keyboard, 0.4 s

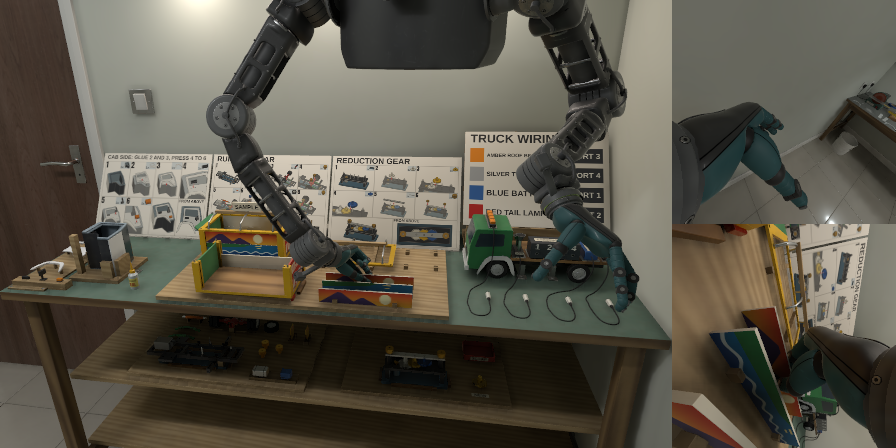R 65 606 1157, 71 70 -4, 13 -8 99, 0, tips 15 38 125, 23 52 126, 7 53 125, -10 40 63. L 354 362 650, -45 67 -59, -85 -12 51, 96, tips 15 12 123, 21 -106 124, 4 -106 125, -13 -107 122. Base. Camera 642, -1 36 93, 100 3 0

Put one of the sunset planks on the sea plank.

R> a5 r36 s3 e3 thumb 0 -1 1 ring 0 0 -4
